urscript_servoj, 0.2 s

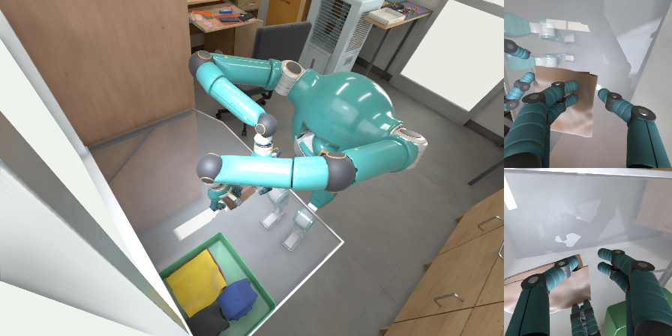R joints 117 61 -84 134 80 -66 16, 397 -39 864, 19 26 -95, 4 96 27, 28, tips 0 -23 146, 12 22 146, -12 22 147. L joints 131 19 -103 51 -49 88 53, 521 -64 870, -28 2 -96, 96 1 -28, 29, tips 0 24 145, 12 -22 147, -12 -22 147. Torso joints 381. Base. Camera 814 227 1574, -50 -38 -78, -71 69 12
servoj([2.0461, 1.0710, -1.4583, 2.3381, 1.3938, -1.1560, 0.2809]) # right
rq_move(198) # right
set_thumb([0.000, -0.023, 0.146]) # right
set_index([0.012, 0.022, 0.146]) # right
set_middle([-0.012, 0.022, 0.147]) # right
servoj([2.2785, 0.3266, -1.7989, 0.8854, -0.8542, 1.5415, 0.9252]) # left
rq_move(197) # left
set_thumb([0.000, 0.024, 0.145]) # left
set_index([0.012, -0.022, 0.147]) # left
set_middle([-0.012, -0.022, 0.147]) # left
set_torso([0.381])
set_base([0.000, 0.000, 0.0000])

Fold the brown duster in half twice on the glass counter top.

servoj([2.0365, 1.0728, -1.4639, 2.3386, 1.3841, -1.1498, 0.2797]) # right
rq_move(180) # right
set_thumb([0.000, -0.032, 0.147]) # right
set_index([0.012, 0.023, 0.146]) # right
servoj([2.2757, 0.3279, -1.8015, 0.8961, -0.8582, 1.5313, 0.9311]) # left
